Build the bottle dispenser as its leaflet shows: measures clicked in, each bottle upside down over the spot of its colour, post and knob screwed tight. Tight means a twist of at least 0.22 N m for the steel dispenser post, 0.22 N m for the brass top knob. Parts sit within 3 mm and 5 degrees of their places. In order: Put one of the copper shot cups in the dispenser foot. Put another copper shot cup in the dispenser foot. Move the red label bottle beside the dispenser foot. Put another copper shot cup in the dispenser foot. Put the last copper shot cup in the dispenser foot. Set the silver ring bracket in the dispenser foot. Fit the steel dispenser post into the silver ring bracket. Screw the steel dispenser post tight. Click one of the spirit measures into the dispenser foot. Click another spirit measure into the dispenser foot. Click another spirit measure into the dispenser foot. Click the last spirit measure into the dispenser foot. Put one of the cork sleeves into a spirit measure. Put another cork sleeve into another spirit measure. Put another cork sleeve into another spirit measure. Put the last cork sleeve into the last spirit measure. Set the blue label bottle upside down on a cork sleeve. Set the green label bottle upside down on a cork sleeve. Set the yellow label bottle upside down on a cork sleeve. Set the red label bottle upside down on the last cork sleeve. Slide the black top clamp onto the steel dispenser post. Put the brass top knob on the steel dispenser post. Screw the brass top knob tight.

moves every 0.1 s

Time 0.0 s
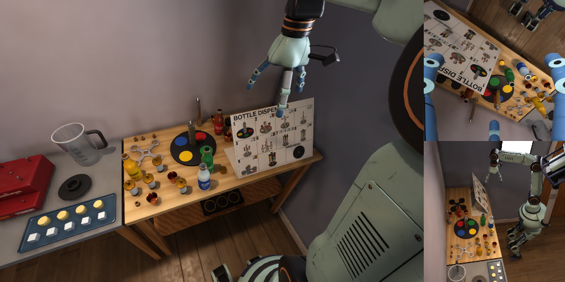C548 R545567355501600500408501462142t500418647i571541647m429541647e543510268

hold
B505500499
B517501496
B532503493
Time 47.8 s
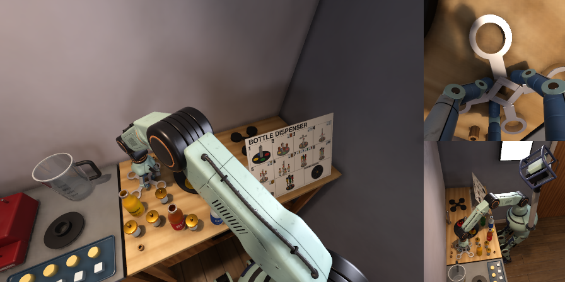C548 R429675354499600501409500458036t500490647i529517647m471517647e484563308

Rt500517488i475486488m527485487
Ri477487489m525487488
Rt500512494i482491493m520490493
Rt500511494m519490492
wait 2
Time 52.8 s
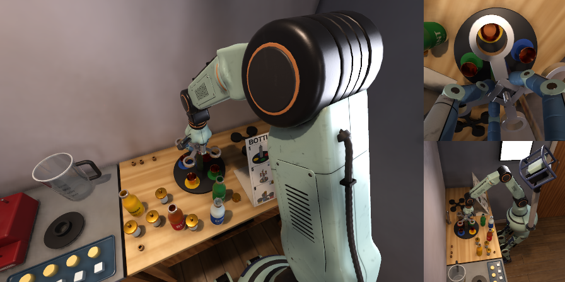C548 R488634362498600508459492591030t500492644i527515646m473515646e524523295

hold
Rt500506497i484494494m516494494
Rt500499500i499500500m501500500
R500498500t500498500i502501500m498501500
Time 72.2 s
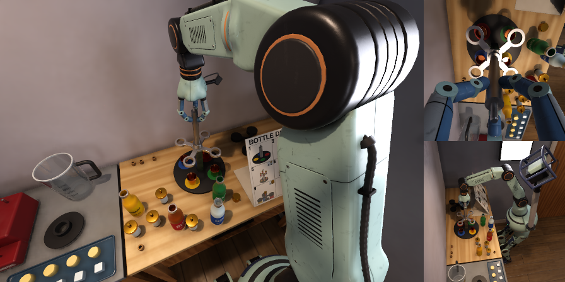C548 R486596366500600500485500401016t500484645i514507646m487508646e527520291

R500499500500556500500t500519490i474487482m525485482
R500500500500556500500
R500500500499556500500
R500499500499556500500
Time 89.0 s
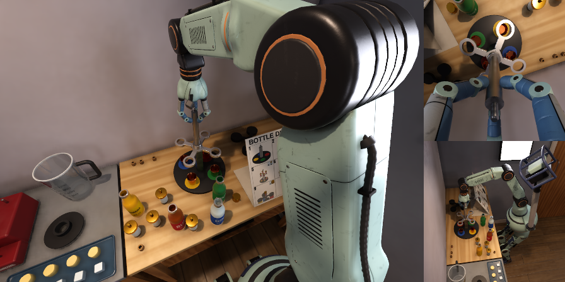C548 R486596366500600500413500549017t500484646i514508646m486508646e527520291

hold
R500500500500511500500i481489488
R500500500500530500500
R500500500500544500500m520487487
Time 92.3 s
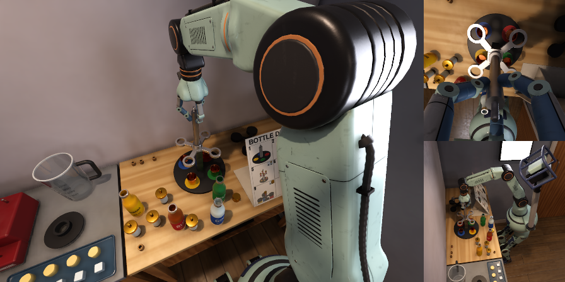C547 R486597366500600500600500498015t500485646i517504645m490511646e527520292

R500499501501512500500t501522487i466496479m518472480
R500499501500513500500
R500499502500508500500t501522487i465497479m518471480
hold
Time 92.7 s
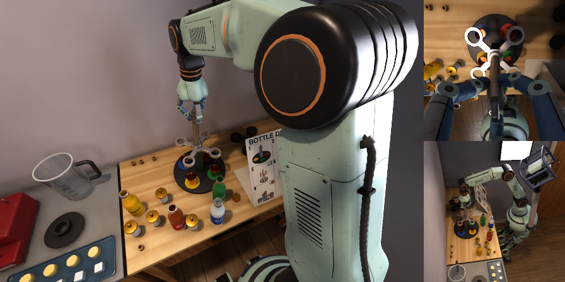C547 R486597366500600500599500485015t500485646i517504645m490511646e527520291

Rt501522487i465498479m518470479
Rt501522487i465499479m517469479
R501499501500505500500t502522487
R501499501500512500500t502522487i464500479m517468479
R500499501500514500500t502522486
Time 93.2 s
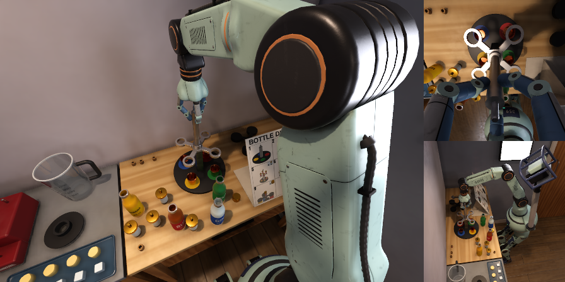C548 R486597366500600500597500477015t500485646i517504645m490511646e527520291

Rt502522486i464501479m516467478
Rt502523486i465502479
Rt502523487i465503480
Rt502523487
Rt502523487
Rt502523487
Rt502523487
R500499499t502523486
Rt502523486
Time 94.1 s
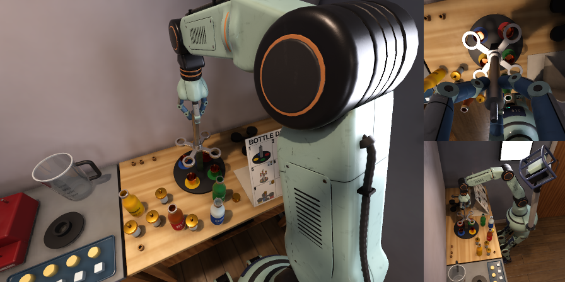C548 R486597366500600500596500472015t500484646i515505645m489512646e527520291

Rt502523486
Rt502523486
Rt502518491i472499485m516474484
R500498499t501506497i491499496m506493496
Rt500499500i501501500m499500500
R500497499t500497500i502502500m497501500
R500496500t500495500i503503500m495501500
R499491500t500483500i514511500m482507500
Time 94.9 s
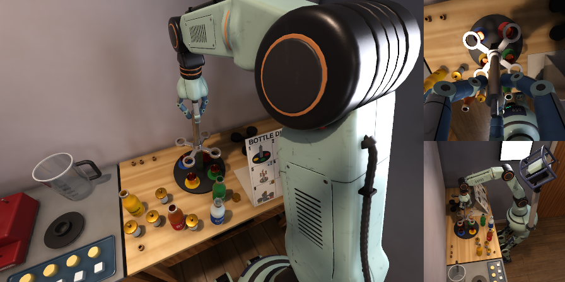C548 R486595366500600500596501471024t500479646i518508646m486513646e527520291

R498484501t500482500i517513500m481507500
R493473504i512509501m485505500
R486466506t500495500m493501500
R474471501
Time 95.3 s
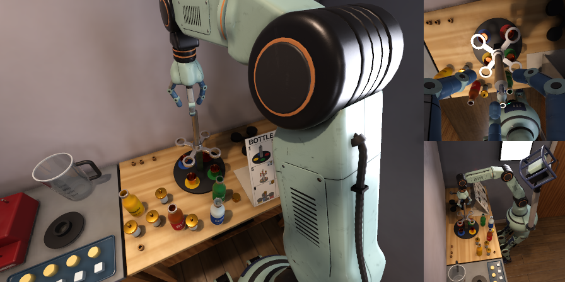C548 R481583368499600500595501470058t500463646i532518647m469519647e525521292

R462479495
R451490486500497499500
R446499479500494500500
R449511473500491500500
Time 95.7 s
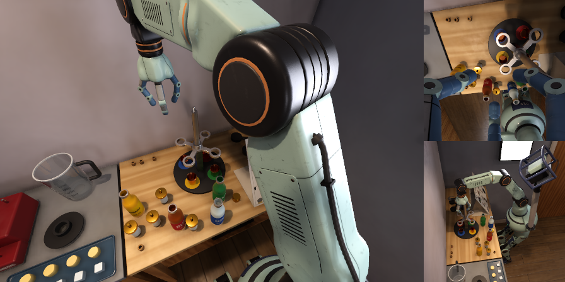C548 R460580361500600500597500476058t500463646i533518647m468518647e516525294

R459524471500489500500
R471539470500488501500
R481549470500487501500
R490556470500487501500
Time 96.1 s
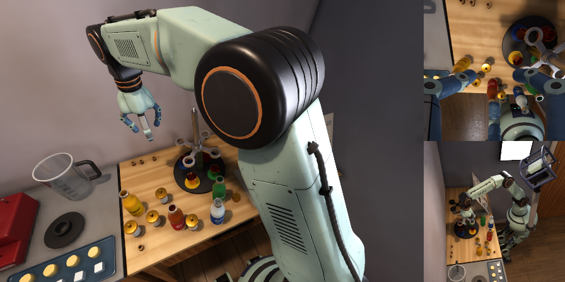C548 R448598348501600501600499495058t500463646i533518647m468518647e512525290

R496558472500487501500
R501559474500487501500
R503559475500487501500
R504560475499489501500
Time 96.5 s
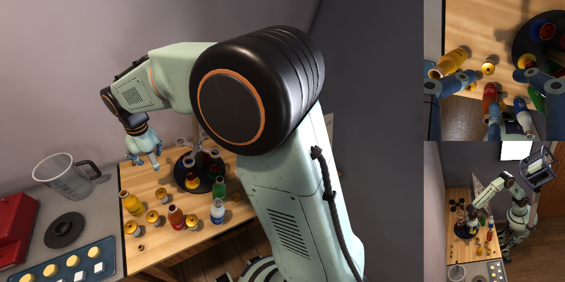C548 R448624337500600501599500514058t500463646i533518647m468518647e510524288

R504558476500492500500
R504554479500496500500
R503547482
R502533488
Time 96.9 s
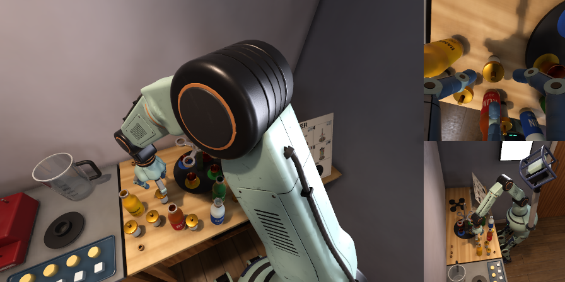C548 R450646328500600500598500520058t500463646i533518647m468518647e505528290

R501518494
R500507498
hold
R500500500
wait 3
R500500501
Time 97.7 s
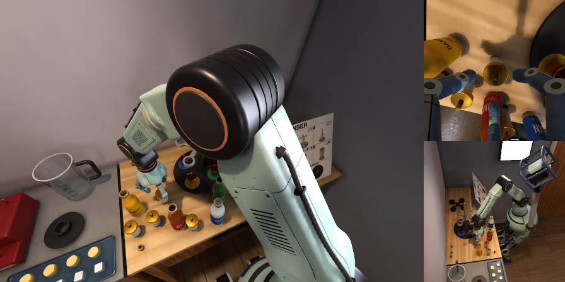C548 R450649327500600500598500519058t500463646i533518647m468518647e504529290

hold
hold
hold
R500511500
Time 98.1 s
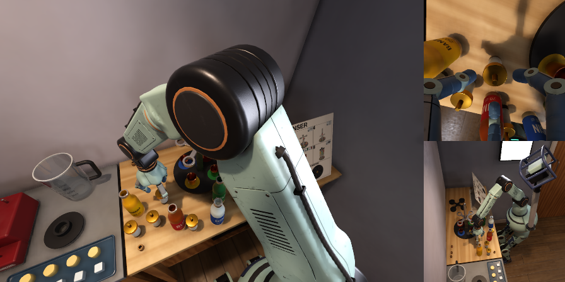C548 R450650328500600500598500519058t500463646i533518647m468518647e504530291

R500521501501500500500
R500522501
R500517500
R500509500
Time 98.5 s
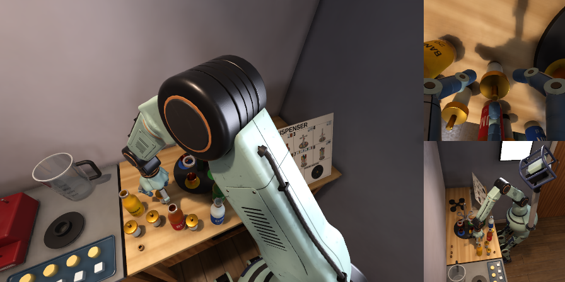C548 R450658328500600501598500520058t500463646i533518647m468518647e500533293

hold
hold
Rt500504500i495498500m504497500
hold
Rt500504500i495498500m504497500
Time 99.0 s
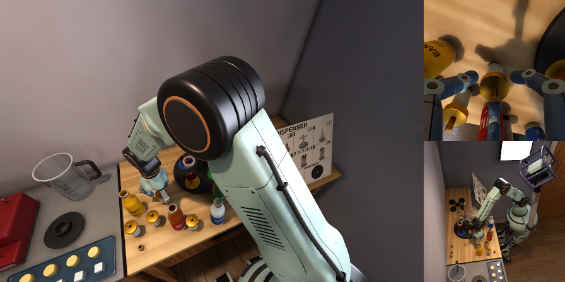C548 R450659328500600501598500520050t500467646i529517647m471516647e500534293

Rt500504500i496497500m504498500
Rt500504500i496497500m504498500
Rt500504500i496497500m504498500
Rt500504500i495498500m504498500
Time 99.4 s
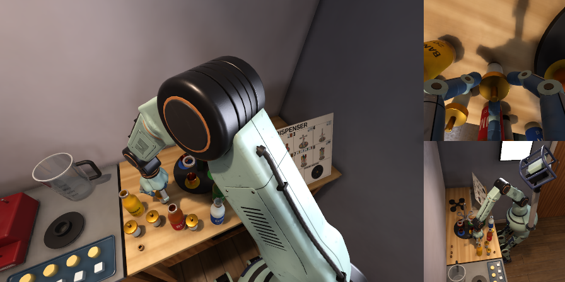C548 R450659328500600501598500520041t500472646i525514647m475514647e500534293

Rt500504500i499500500m501500500
Rt500503499i494497498m506497498
Rt500511496i484490493m516491493
Rt500518492i475485486m525485486
Rt500521491i473485485m527484485
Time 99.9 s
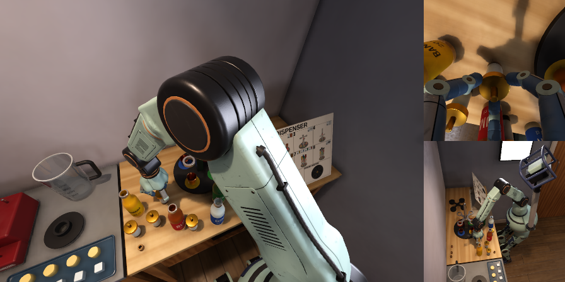C548 R450659328500600501598500520037t500473646i523513646m477513646e500534293

R500498500
R501487503t500520491m526486486
R501472507500499500500
R502457515500498500500
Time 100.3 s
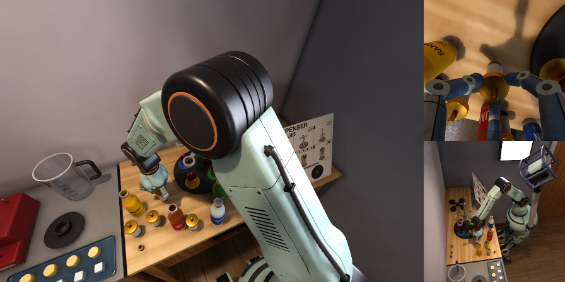C548 R450653329500600501598500520037t500473646i523513646m477513646e503531292

R503446523500497500500
R503442528500495500500
R503443531500494499500
R503444532499493499500
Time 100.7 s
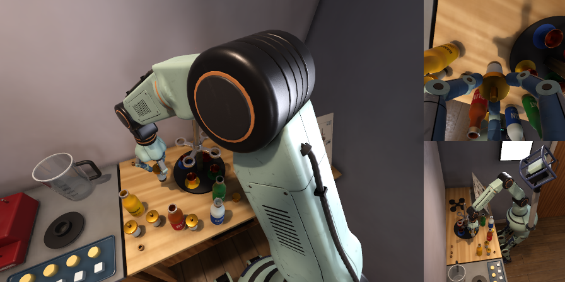C548 R452628341500600501596500527037t500474646i523513646m477513646e510526290

R503444533499493500500
R504445535500493500500
R506446536500493499500
R509448538500494499500
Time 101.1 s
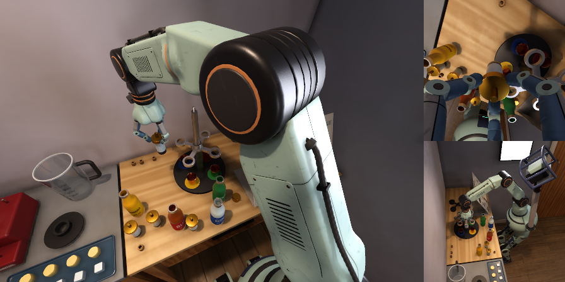C548 R454604356500600500593500537037t500474646i523513646m477513646e513526293

R513452539500494500500
R519458540500493500500
R525469540500494500500
R534485540500494500500
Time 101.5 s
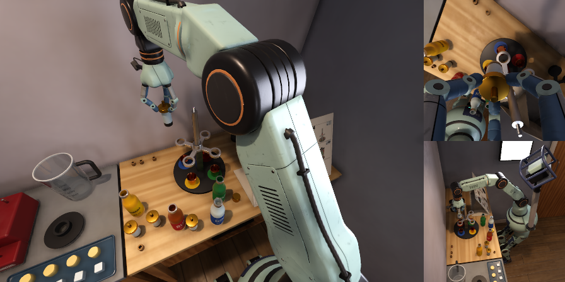C548 R462585372499600500589500545037t500474646i523513646m477513646e513532302

R543502535500494499500
R549518525501496499500
R549532514501497500500
R544543506
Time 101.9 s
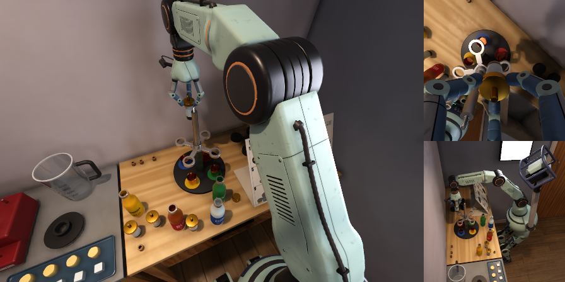C548 R482592383500600500586500551037t500474646i523513646m477513646e521531305

R535549503m525485486
R522546501
R509536500
R503521500
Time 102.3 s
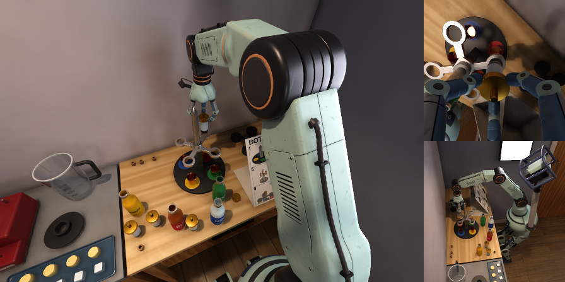C548 R493611384500600500586500552037t500474646i523513646m477513646e525530305

hold
hold
hold
R500502500
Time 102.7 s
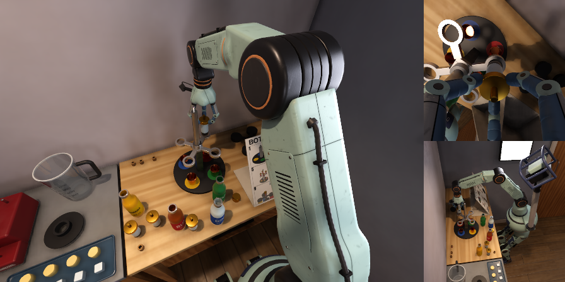C548 R493613384500600500586500552037t500474646i523513646m477513646e525530306

R501504501500500501500
R501504501
R501503500
R500503500
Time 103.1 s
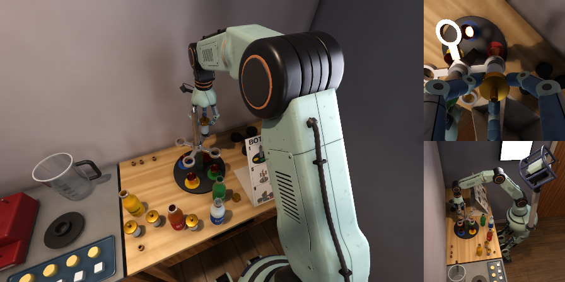C548 R493615384499600500586501552037t500474646i523513646m477513646e525530306

R500503500
hold
hold
hold
R500511500
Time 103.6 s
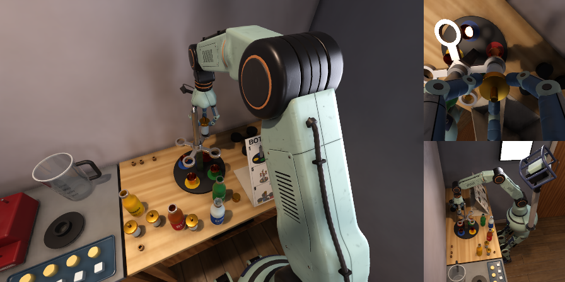C548 R493615384499600500586501552037t500474646i523513646m477513646e525530306

R500524501
R500530501
R500530500
R500523500
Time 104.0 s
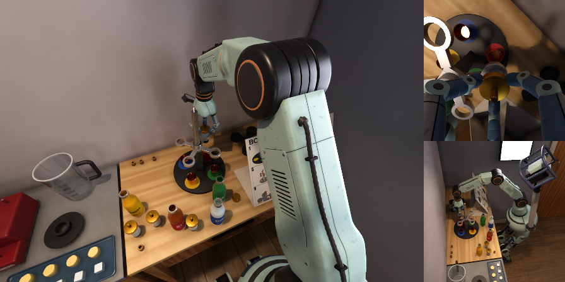C548 R493627385499600500586501552037t500474646i523513646m477513646e524533309

R500515500
R500509499
R500506500
hold
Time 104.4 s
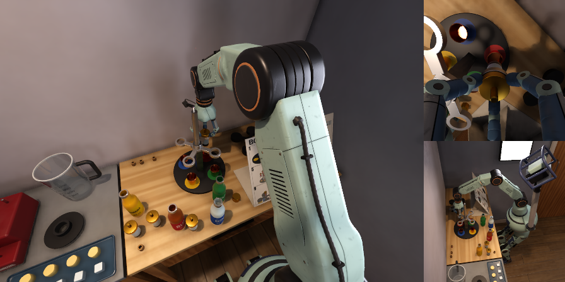C547 R493631385499600501586501552037t500474646i523513646m477513646e523534311

hold
R500500500
R500498500
hold
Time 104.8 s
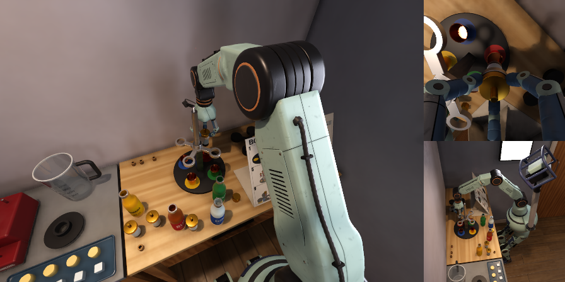C548 R493631385499600500586501552037t500473646i523513646m477513646e523534310

hold
R500499500t500511496i486492494m513492494
R500500500t500500499i499500500m501500500
Rt500498500i502501500m498501500
R500498500t500496500i503502500m497502500
R499491500t500492500i508505500m493504500
R497483500t500491500i508505500m493504500
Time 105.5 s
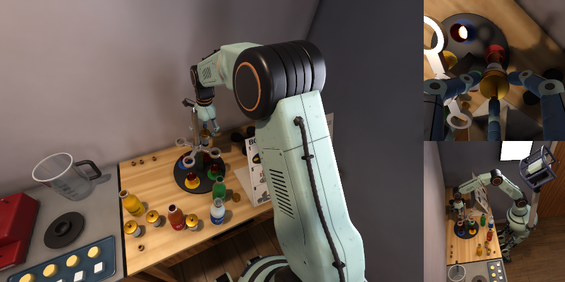C548 R493630385499600500586501552047t500468646i527515646m473515646e523534310

R489476500500499500500t500495500i505503500
R478473499500496500500
R462479499500486500500
R449490497500475500500
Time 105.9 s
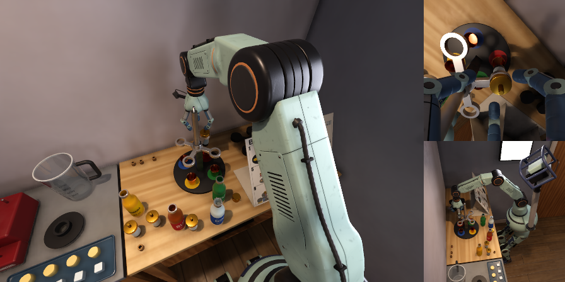C547 R483619385499600501580500560058t500463646i532518647m468518646e520534309

R446502487500467500500
R451509474500462500500
R461515459500459500500
R470518449501457500500
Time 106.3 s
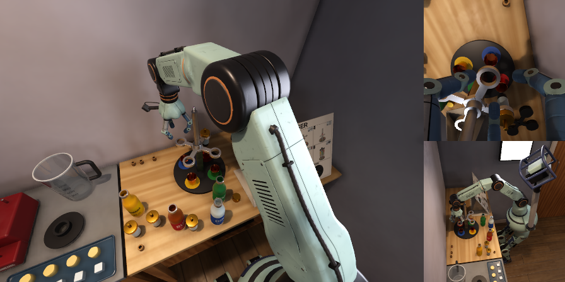C548 R463623374500600500537500593058t500463646i532518647m468518646e511536306

R477518442500456501500
R483516440500457501500
R486514439500461500500
R487512436499466500500
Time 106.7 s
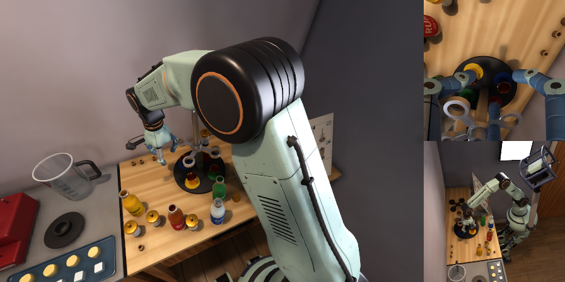C548 R454630348500600501474499597058t500463646i532518647m468518646e510528294

R488509436499479500500
R490508436499491500500
R491512438
R492519442499500500500
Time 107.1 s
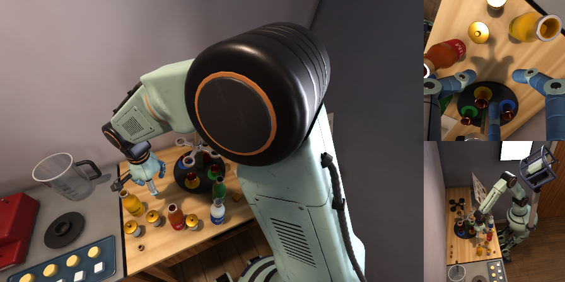C547 R449635321500600501455499589058t500463646i532518647m468518646e510523283

R493527455
R495532468
R498529483
R499521494
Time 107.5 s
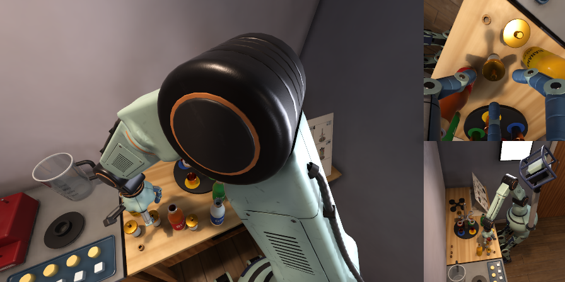C548 R447647306500600500455500590058t500463646i532518647m468518646e504524281

R500510499
hold
R500500500
hold
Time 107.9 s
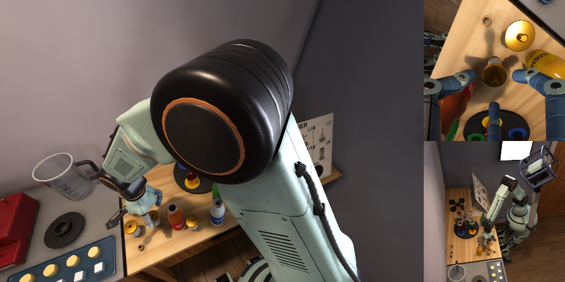C548 R447650305500600500456500590058t500463646i532518647m468518646e503526281

R500502500
R500511501
R500520501
R500520500
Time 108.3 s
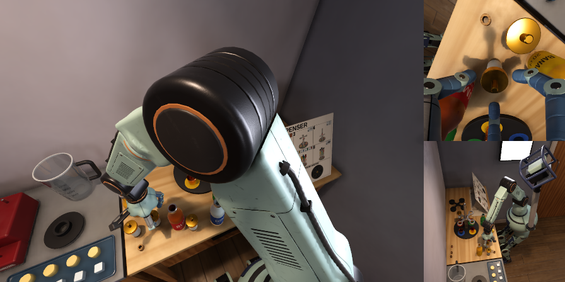C548 R447655306500600500456500590058t500463646i532518647m468518646e501528283

R500516500
R501509500
hold
R500500499
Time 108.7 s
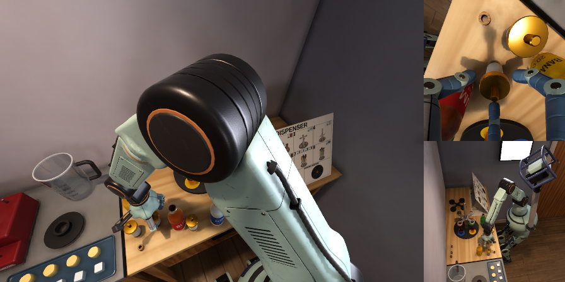C548 R447659306500600500456500590058t500463646i532518647m468518646e498530284

hold
R500500500
hold
Rt500504500i496498500m504498500
hold
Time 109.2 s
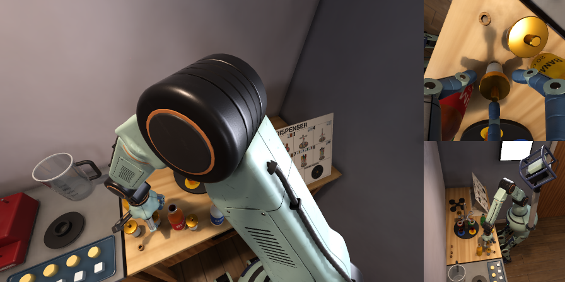C548 R447659306500600500456500590054t500465646i530518647m469518646e498530284

Ri496498500m504498500
Rt500504500i496497500m504498500
Ri496497500m504498500
Rt500504500i496498500m504498500
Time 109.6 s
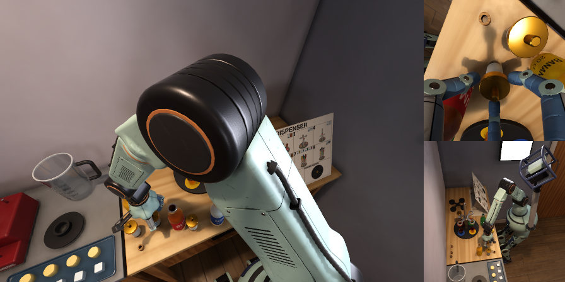C548 R447659306500600500456500590044t500470646i526515647m474515646e498530284

Rt500504500i496498500m504498500
Ri496498500m504498500
Rt500499501i499499500m500499500
Rt500507498i489494496m510494496
Rt500516493i479488489m520488490
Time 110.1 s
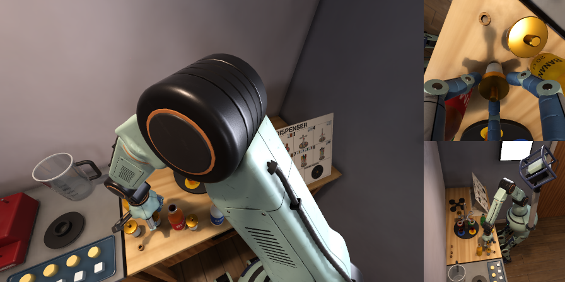C548 R447659306500600500456500590040t500471647i524513647m476514646e498530284

Rt500522490i473485484m527485485
R500496500i475485485
R500490501t500520491m525486486
R502478505
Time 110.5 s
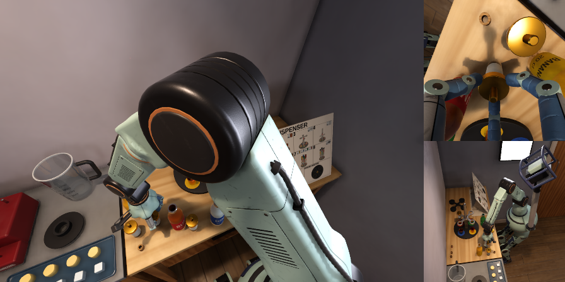C548 R447657306500600500456500590037t500473646i522513646m477513646e500529283

R505464513
R509454522500499500500
R512450531500497500500
R513450537500495500500
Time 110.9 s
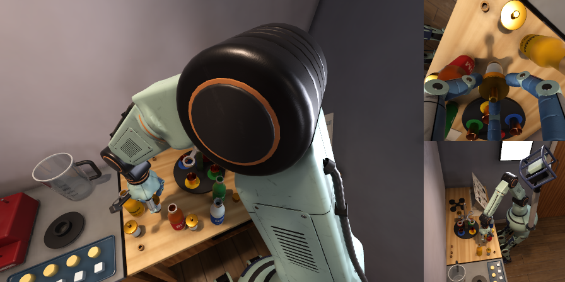C548 R450638315499600500454499589037t500473646i522513646m477513646e510522281

R513451540500494499500
R514456545500494499500
R514463551501494499500
R515472556501495499500
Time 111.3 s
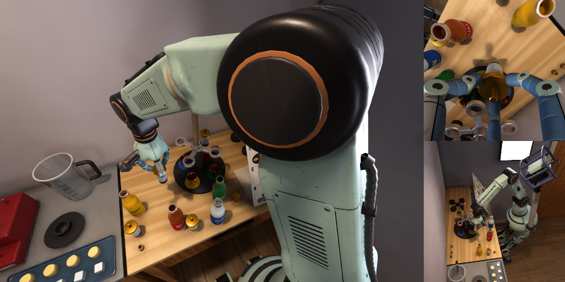C547 R457619334499600500446500584037t500473646i522513646m477513646e517520284

R516480559500495499500
R516485561500496499500
R516490562501497500500
R515495556
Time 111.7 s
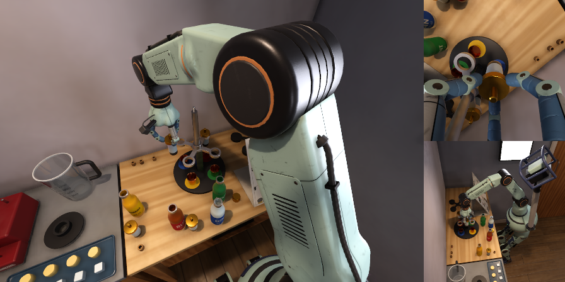C548 R464612360500600500441500581037t500473646i522513646m477513646e516526295

R513501545
R508504528
R503504512
R501502503
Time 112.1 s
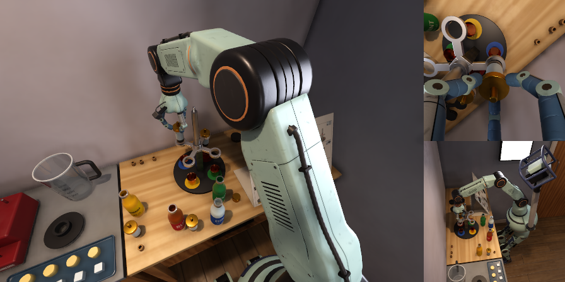C548 R468612373500600500441500580037t500473646i522513646m477513646e515531303

R500501500
hold
hold
R499502500500500499500
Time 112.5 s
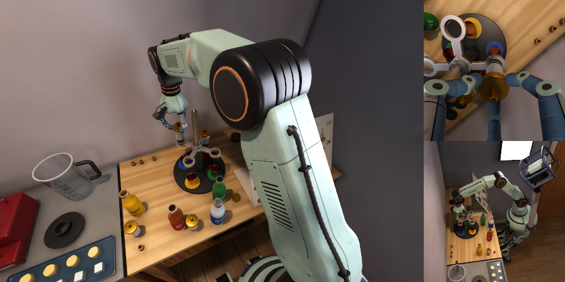C548 R468613374500600501441500581037t500473646i522513646m477513646e515531303

R498504501500500498500
R498505501
R499504500
R501502500
